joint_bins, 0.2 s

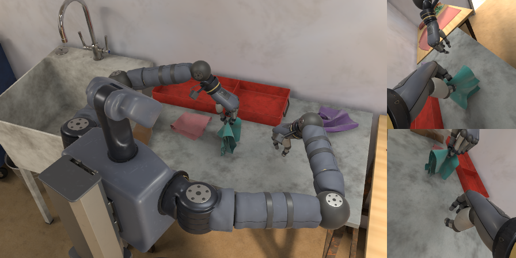R joints 84 57 -83 95 105 -60 -32, 550 -217 99, -1 -1 -100, 41 91 -1, 12, tips 15 28 124, 15 66 125, 7 44 74, -10 40 66, -21 39 60. L joints 82 28 -74 94 92 -67 -14, 526 -7 142, 0 0 -100, -22 98 0, 0, tips 15 -42 123, 16 -57 124, 7 -45 63, -10 -43 56, -22 -42 51. Torso joints 607. Base. Camera -385 -622 1141, 55 48 -68, 61 -79 -6

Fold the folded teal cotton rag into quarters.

127 139 129 133 129 128 128 33 128 128 128 128 128 128 128 128 128 128 128 128 128 128 128 129 117 127 120 128 127 125 0 128 128 128 128 128 128 128 128 128 128 128 128 128 128 128 128 128 128 135
